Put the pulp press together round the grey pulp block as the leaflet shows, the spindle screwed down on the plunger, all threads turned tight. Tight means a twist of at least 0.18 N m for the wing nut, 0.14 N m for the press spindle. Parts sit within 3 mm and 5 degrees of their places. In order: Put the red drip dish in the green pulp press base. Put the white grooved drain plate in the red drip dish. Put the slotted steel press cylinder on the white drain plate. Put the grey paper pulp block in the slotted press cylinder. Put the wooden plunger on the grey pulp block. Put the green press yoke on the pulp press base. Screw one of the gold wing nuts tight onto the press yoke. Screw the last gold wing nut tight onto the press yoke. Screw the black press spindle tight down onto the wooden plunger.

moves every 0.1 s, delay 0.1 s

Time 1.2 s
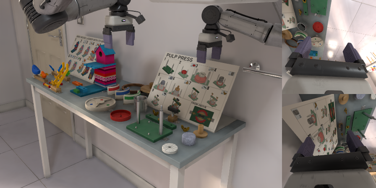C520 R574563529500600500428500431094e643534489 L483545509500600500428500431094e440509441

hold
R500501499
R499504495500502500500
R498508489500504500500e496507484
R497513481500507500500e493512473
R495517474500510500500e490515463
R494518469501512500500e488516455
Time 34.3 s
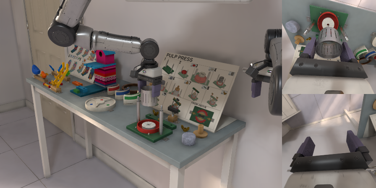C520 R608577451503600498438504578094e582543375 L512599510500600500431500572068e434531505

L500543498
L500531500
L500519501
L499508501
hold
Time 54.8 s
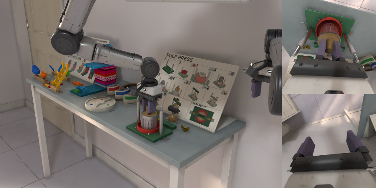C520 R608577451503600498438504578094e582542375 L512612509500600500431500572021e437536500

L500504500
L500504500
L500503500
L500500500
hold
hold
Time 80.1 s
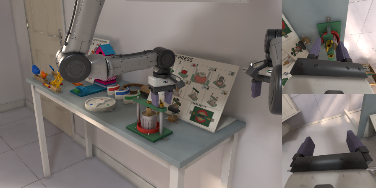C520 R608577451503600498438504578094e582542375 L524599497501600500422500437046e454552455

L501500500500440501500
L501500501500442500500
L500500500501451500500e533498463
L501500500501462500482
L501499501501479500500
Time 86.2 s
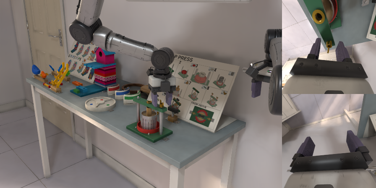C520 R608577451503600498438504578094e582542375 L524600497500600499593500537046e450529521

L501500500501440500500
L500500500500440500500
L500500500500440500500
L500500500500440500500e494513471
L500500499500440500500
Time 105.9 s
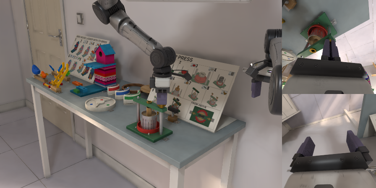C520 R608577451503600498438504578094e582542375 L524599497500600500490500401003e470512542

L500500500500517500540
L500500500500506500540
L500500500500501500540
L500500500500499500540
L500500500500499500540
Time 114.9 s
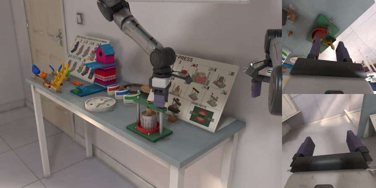C520 R608577451503600498438504578094e582543375 L524599497500600500469500405047e474509544

hold
hold
L501493500
L501486500500498500500
L500481500500488500500
L499480501500477500500
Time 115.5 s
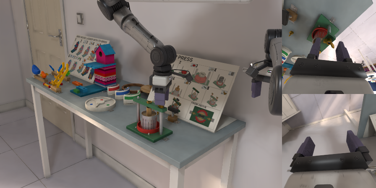C520 R608577451503600498438504578094e582542375 L525596497500600500470500405047e474508545

L500484506500469500500
L500490513500465500500
L499497517500459500500
L499504519500453499500
L499509522500450500500
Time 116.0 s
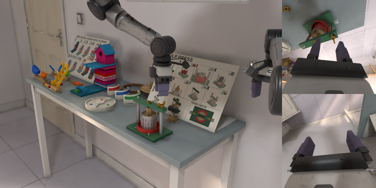C520 R608577451503600498438504578094e582542375 L524590502500600500535500406047e460510541

L499511525500449500507
L499513528501449500500
L499515529501449500500
L499516529500449500500
L499516530500449500500
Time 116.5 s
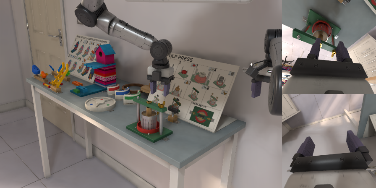C520 R608577451503600498438504578094e582542375 L523596515500600500593500464048e452515535

L499515530501449500500
L499515530501449500500
L499515530501449499500
L499515530501449499500
L499516529500449500500
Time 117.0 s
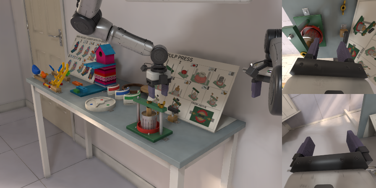C520 R608577451503600498438504578094e582542375 L522604531500600500583500555054e449521528

L499516528500449500500
L499516525500449500500
L499517522501449500500e510513491
L500520520501450500500
L500522518501451500500
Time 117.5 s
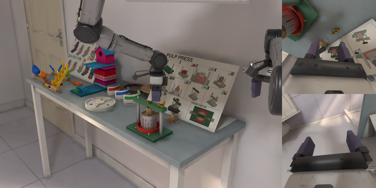C520 R608577451503600498438504578094e582542375 L522613545500600500504500600054e453529522

L499522512500457500500
L500520507500465500500
L500514503500477500500
L500509501501486500500
L500504500501493500500
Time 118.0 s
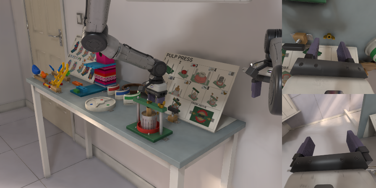C520 R608577451504600498438504578094e582542375 L521623551500600499438501578054e459536516

hold
hold
hold
L500505500500501500500
L500511501
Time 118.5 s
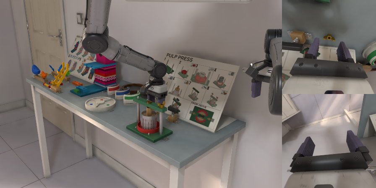C520 R608577451503600498438504578094e582542375 L521624551500600500433500574054e460537516

L500517500500501500500
L500520500500501500500
L500517500
L500511500
L500505500
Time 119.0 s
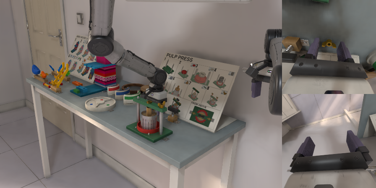C520 R608577451503600498438504578094e582542375 L521633551500600500434500575054e465540514

hold
L500500500
L500500500500500500473
hold
hold
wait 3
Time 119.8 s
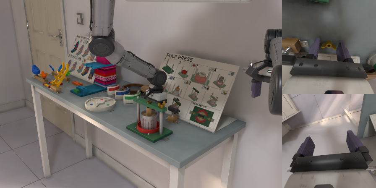C520 R608577451503600498438504578094e582542375 L521634551500600500434500575046e466540514

hold
hold
hold
hold
L500495500500499500500
L500489500500495500500
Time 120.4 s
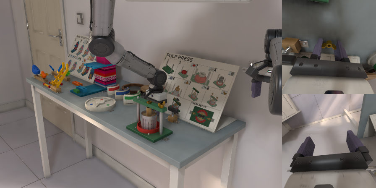C520 R608577451503600498438504578094e582542375 L521634551500600500434500575037e466540514

L499484500500485500500
L499479499500475500500
L497472495500465500500e480498495
L493467491500458500500
L490470488500454500500
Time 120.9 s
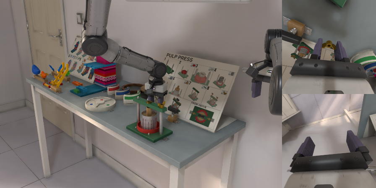C520 R608577451503600498438504578094e582542375 L520620549500600500406500533037e456539511

L489476485499452500500
L488477483499451500500
L486476481500450500500
L485475479500450500500e480504473
L485475478500450500500
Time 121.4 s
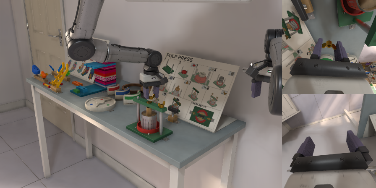C520 R608577451503600498438504578094e582542375 L514608541500600500411500455037e448541501

L485475478500451500500
L485475478500451500500
L485476478499451501500
L486478480499450501500e496507464
L487482482500451500500e500508464
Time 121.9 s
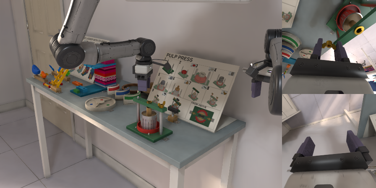C520 R608577451503600498438504578094e582542375 L506594529500600500481500402037e440544483

L489485484500453500500e508510460
L491491485500458500500e522515452
L493497488500465501500e536518447
L495508492500469501500e546517451
L498516497500472500500e548513460
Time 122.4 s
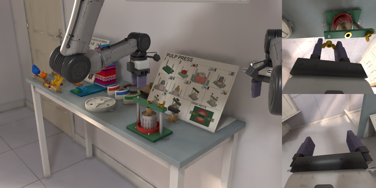C520 R608577451503600498438504578094e582542375 L501589522501600500555500416037e448550460

L500517499500482500500e537508474
L500513500500491501500e523504486
L500507500e511502494
hold
hold
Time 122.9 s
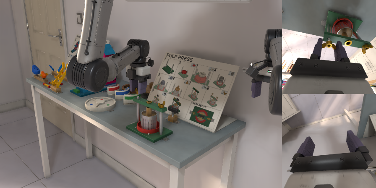C520 R608577451503600498438504578094e582542375 L501595521500600500573500432037e465554448

hold
L501501501
L500504501e505500498
L500505500e507501495
L500506499e508501494
L500505500e509501495
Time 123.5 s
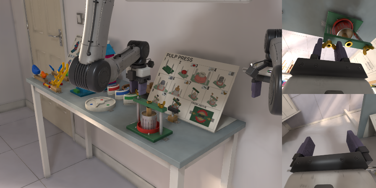C520 R608577451503600498438504578094e582542375 L501597521500600500573500431037e466555447

L500505500500499500500e510501495
L500505500e510501495
L500505500e510501495
L500505500e510500495
L500500500e500500500
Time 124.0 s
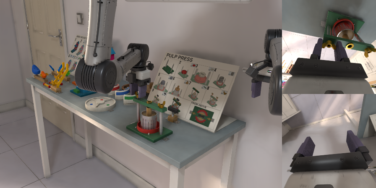C520 R607577451503600498438504578094e582542375 L501599521500600500573500432037e473555445

L500500501
hold
hold
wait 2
L500500501500503500500
L500500501500514500500e501500500
